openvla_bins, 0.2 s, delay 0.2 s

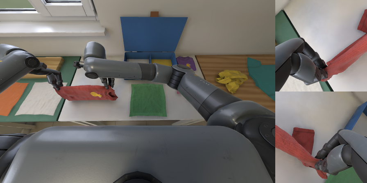R -181 -33 547, 2 86 52, -1 -52 86, 0, tips 16 38 124, 24 53 126, 6 53 125, -13 48 121. L -463 -27 542, 1 86 51, 1 51 -86, 0, tips 16 -37 124, 24 -50 125, 6 -50 125, -13 -48 121. Base. Head 0 63. Camera 625, 0 -45 -89

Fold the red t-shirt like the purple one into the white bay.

128 128 128 128 128 128 0 128 128 128 128 128 128 128 128 128 128 128 128 128 128 128 128 128 128 0 128 128 128 128 128 128 128 128 128 128 128 128 128 128 128 128 128
